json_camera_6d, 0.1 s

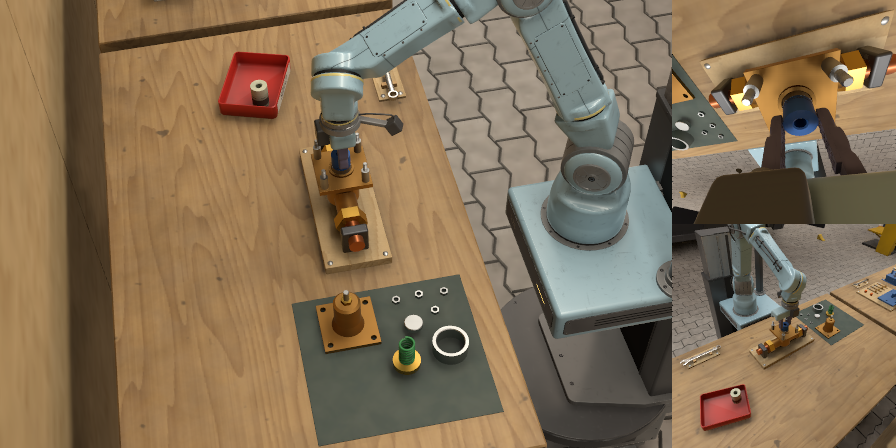R 12 -112 1834, 5 64 77, -18 -75 64, 33. Base. Camera 1480, -5 -64 -77
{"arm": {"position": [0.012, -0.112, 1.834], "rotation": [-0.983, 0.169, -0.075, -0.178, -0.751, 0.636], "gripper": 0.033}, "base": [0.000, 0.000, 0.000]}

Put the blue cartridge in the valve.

{"arm": {"position": [0.013, -0.102, 1.846], "rotation": [-0.982, 0.171, -0.074, -0.179, -0.750, 0.636], "gripper": 0.001}, "base": [0.000, 0.000, 0.000]}
